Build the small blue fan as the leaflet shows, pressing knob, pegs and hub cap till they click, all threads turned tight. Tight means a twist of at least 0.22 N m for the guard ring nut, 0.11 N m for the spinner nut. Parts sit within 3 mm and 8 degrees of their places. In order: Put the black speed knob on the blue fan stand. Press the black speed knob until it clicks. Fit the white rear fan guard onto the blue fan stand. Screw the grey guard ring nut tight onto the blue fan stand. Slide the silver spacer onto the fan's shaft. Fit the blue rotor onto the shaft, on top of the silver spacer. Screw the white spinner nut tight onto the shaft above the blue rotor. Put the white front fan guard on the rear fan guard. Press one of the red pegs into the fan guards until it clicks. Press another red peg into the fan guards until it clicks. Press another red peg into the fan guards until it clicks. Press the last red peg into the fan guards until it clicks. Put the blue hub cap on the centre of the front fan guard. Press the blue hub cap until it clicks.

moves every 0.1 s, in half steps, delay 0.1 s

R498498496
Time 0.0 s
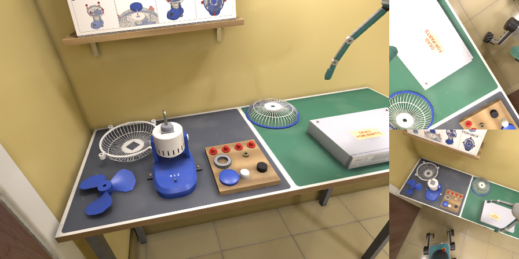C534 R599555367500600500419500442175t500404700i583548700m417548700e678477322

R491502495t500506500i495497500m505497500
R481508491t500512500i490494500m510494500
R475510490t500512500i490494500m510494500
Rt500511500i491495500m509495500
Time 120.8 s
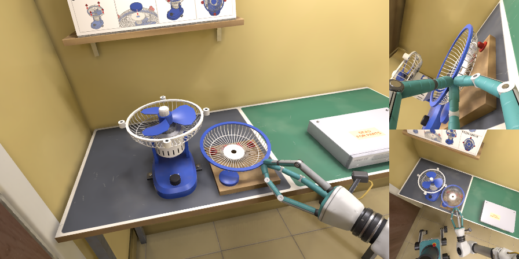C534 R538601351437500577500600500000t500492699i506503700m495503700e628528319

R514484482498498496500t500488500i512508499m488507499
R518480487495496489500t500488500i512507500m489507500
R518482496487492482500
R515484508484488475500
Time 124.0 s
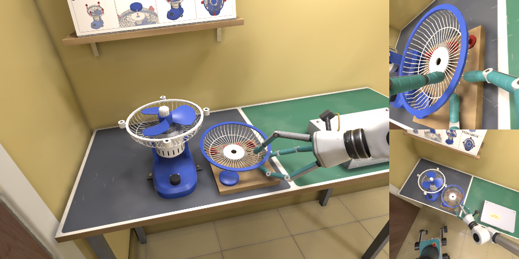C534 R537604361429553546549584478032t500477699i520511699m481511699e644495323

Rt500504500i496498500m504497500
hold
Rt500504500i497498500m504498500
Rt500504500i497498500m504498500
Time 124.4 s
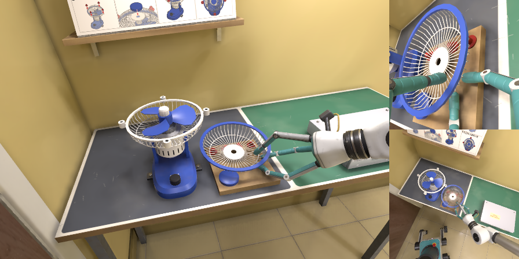C534 R537604361429553546549584478024t500481699i516510699m485509699e643496323

Rt500504500i497498500m504498500
Rt500504500i497498500m504497500
Rt500504500i497498500m504497500
Rt500504500i497498500m504497500
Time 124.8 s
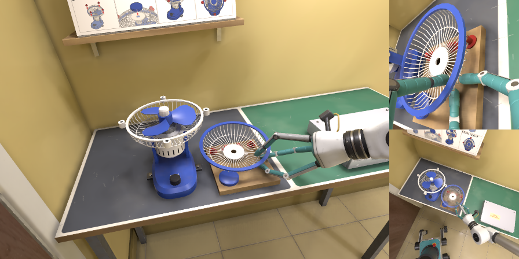C534 R537604361429553546549584478014t500487699i513507699m489506699e643496323

Rt500504500i497498500m504497500
Rt500504500i497498500m504497500
Rt500504500i497498500m504497500
Rt500499500i497498500m505497499
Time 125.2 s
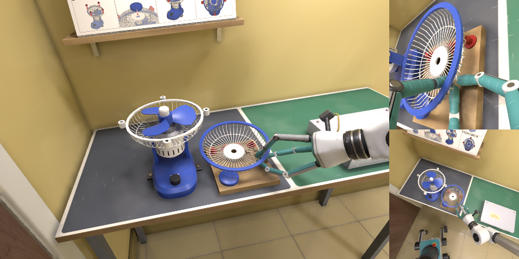C534 R537604361429553546549584478005t500491699i509505699m493504700e643496323

Ri496498500m504497499
Ri496498500
Ri496498500
Rt500508497i490494496m511493495
Rt500527488i467481481m534480480
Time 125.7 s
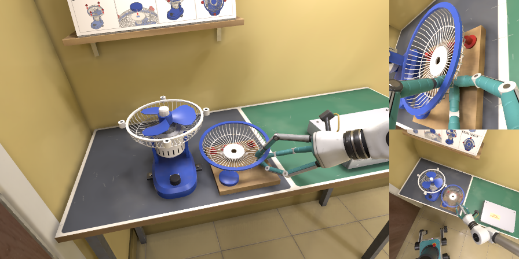C534 R537604361429553546549584478002t500490699i506503700m495503700e643496323

Rt500543476i449471461m552470460
Rt500547472i444468453m557467452
Rt500545473
hold
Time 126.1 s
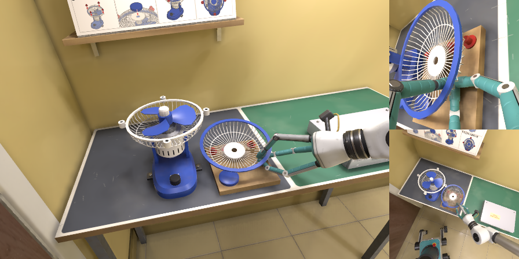C534 R537604361429553546549584478000t500494697i504502698m498503699e643496323

Rt500543475
hold
hold
R516478497
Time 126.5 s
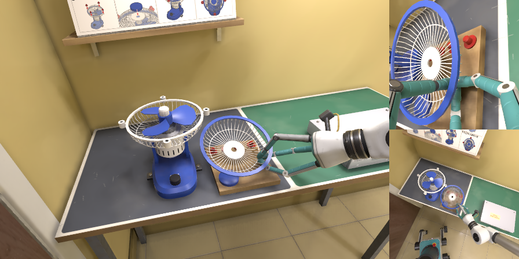C534 R537604361429553546549584478000t500495696i504502699m499504699e643496323

R534460497503500501500
R556444496507502506500
R567440493511506510500
R572442488506516522500
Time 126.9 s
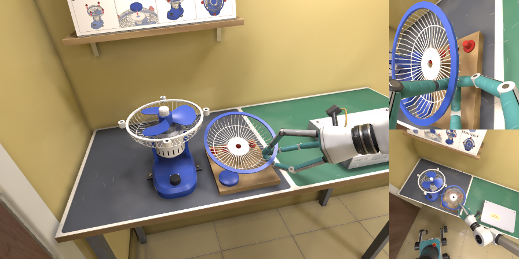C534 R541600362429552547549585479000t500495696i505502699m499504698e646491320

R571444486495526536500
R564450485483534548500
R555456485474538557500
R544462486467538562500
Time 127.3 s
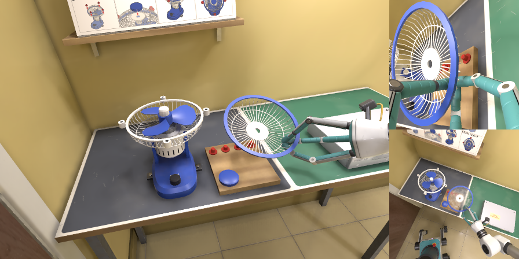C534 R552591361428542555532591473000t500495696i505502699m499504698e651484316

R536466487462536564500
R529468486461532567500
R523470487459530568500
R516472488458528571500
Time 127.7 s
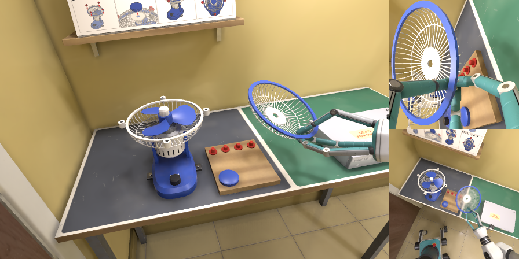C534 R559585360428530562499589455000t500495696i505502699m499504698e652484315

R512472488458524571500
R509474487458522571500
R509474487458518571500
R505474487457516573500
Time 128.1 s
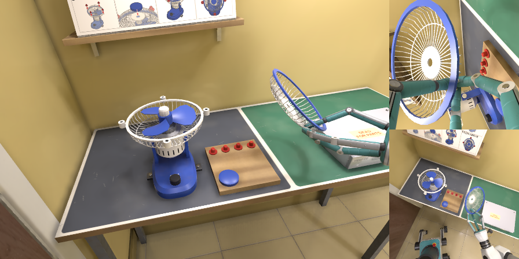C534 R562579358429516568456565438000t500495696i505502699m499504698e651487316

R503476488457514573500
R501476488458512575500e484528514
R499476487458508575500
R495476489458506575500
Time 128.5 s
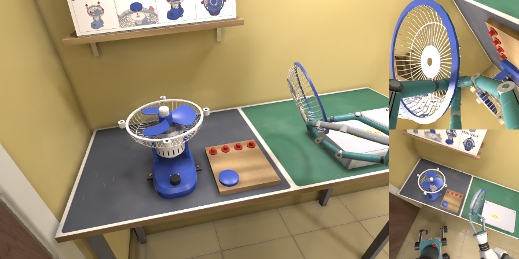C534 R563575357430505572432526432000t500495696i505502699m499504698e650491317

R492476488458502575500
R491476486458500575500
R490476487458498575500
R487476486461494576500i444468454
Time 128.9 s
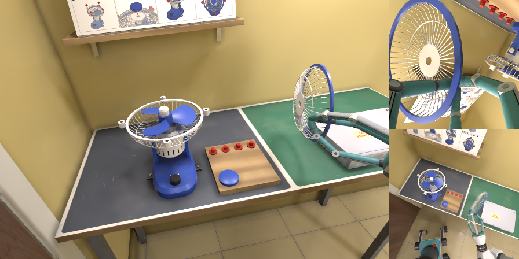C534 R562571356432495573428485432000t500496696i505502699m499503698e647496319

R485476487461492576500
R482476486461490576500
R480474485461488576500
R477474484461484576500
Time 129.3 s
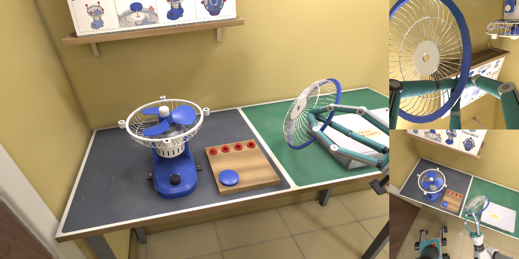C534 R560567354435482574449439440000t500496695i504503699m498503699e644501320

R474474483461482576500e476530511
R471474485462480575500
R466472485462478575500
R461472483464474574500
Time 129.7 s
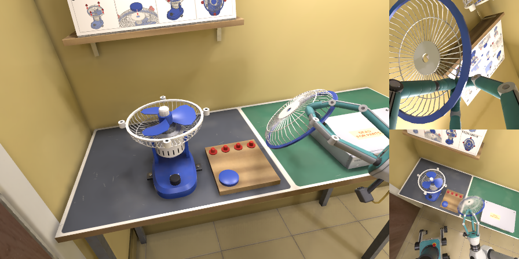C534 R557563352438473573480415452000t500496695i504503699m498503699e641506321

R454468482465474572500
R451468481471476560500
R450468484477482546500
R464476490489488527500
